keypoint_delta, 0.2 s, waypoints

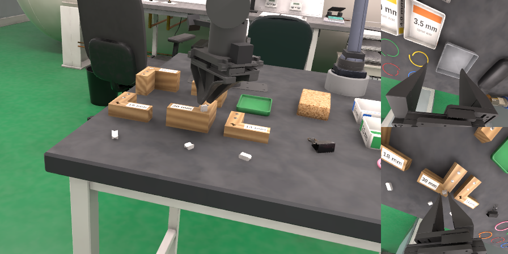R 44 225 648, 0 100 0, 86 0 52, 16. L 658 178 530, -2 100 -2, 100 1 -9, 75. Camera 287, 3 40 92, 100 -8 0

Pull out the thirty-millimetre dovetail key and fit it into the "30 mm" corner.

R500500500507499504493499495 L500500500
